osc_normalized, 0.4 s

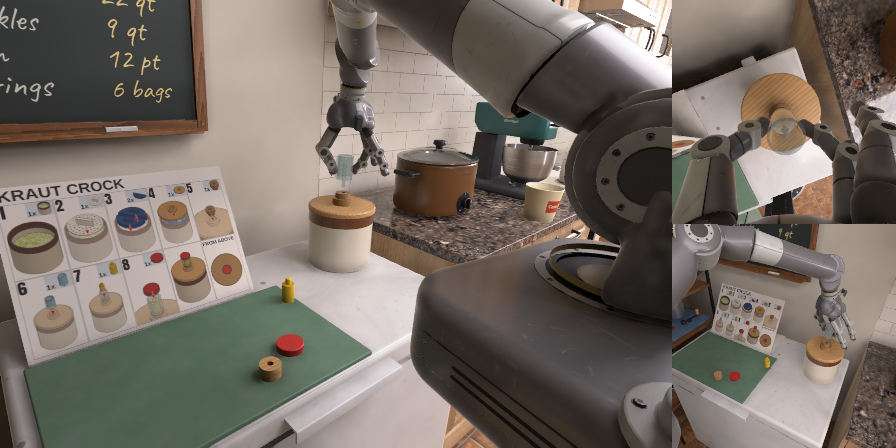R 780 -164 261, 24 -10 -97, -23 -97 4, 34, tips 0 -30 175, 30 95 176, 0 28 177, -30 100 175. Camera -83 398 472, 80 -50 -34, -52 -85 5

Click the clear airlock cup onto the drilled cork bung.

[0.004, 0.005, -0.142, -0.009, 0.005, 0.000, 0.74, 0.000, 0.000, 0.000, 0.000, 0.000, 0.000, 0.000, 0.000, 0.000, 0.000, 0.000, 0.000]
